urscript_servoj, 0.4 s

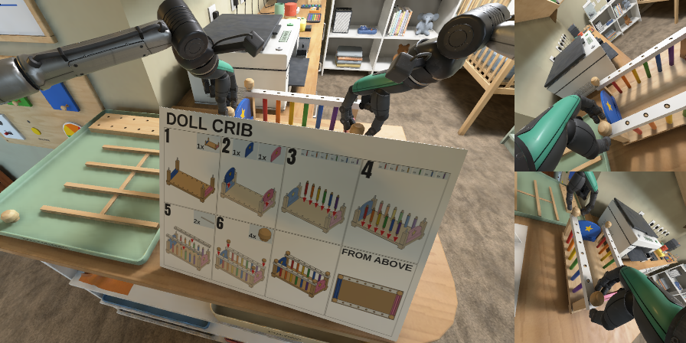R joints 107 42 -93 88 93 -56 3, 613 -99 159, -1 -2 -100, 73 69 -2, 33, tips 15 23 125, 23 70 125, 6 70 125, -10 40 63, -21 39 58. L joints 105 48 -89 93 64 -69 53, 641 193 164, 1 -1 -100, -100 -5 -1, 32, tips 14 -23 124, 23 -71 125, 7 -71 125, -10 -40 64, -22 -40 56. Torso joints 188. Base. Head 11 34. Camera 171 17 455, 68 16 -71, 19 -98 -4
servoj([1.8740, 0.7312, -1.6157, 1.5353, 1.6157, -0.9777, 0.0529]) # right
rq_move(169) # right
set_thumb([0.015, 0.023, 0.125]) # right
set_index([0.023, 0.070, 0.125]) # right
set_middle([0.006, 0.070, 0.125]) # right
set_ring([-0.010, 0.040, 0.063]) # right
set_little([-0.021, 0.039, 0.058]) # right
servoj([1.8317, 0.8327, -1.5516, 1.6270, 1.1100, -1.2054, 0.9333]) # left
rq_move(169) # left
set_thumb([0.014, -0.023, 0.124]) # left
set_index([0.023, -0.071, 0.125]) # left
set_middle([0.007, -0.071, 0.125]) # left
set_ring([-0.010, -0.040, 0.064]) # left
set_little([-0.022, -0.040, 0.056]) # left
set_torso([0.188])
set_base([0.000, 0.000, 0.0000])
set_head([0.1992, 0.5994])

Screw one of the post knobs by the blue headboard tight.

servoj([1.7461, 0.5172, -1.4137, 1.0517, 2.0440, -1.3729, -1.0697]) # right
rq_move(168) # right
set_thumb([0.014, 0.022, 0.125]) # right
set_index([0.023, 0.071, 0.125]) # right
set_ring([-0.010, 0.040, 0.066]) # right
set_little([-0.021, 0.039, 0.059]) # right
servoj([1.8729, 0.5684, -1.6140, 1.4373, 1.0128, -1.6841, 1.6959]) # left
rq_move(168) # left
set_thumb([0.014, -0.024, 0.124]) # left
set_index([0.023, -0.070, 0.125]) # left
set_middle([0.007, -0.070, 0.125]) # left
set_ring([-0.010, -0.040, 0.066]) # left
set_little([-0.021, -0.040, 0.060]) # left
